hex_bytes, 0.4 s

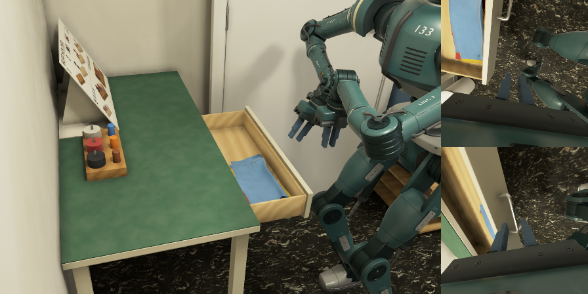R 293 820 1313, -47 87 -14, 83 49 26, 27. L 360 736 1146, -4 100 -1, 95 4 30, 16. Base. Camera 1583, 2 55 83, 100 -4 0

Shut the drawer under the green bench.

7FD869939B5B8117F5B71800800800800800800DAE800800800
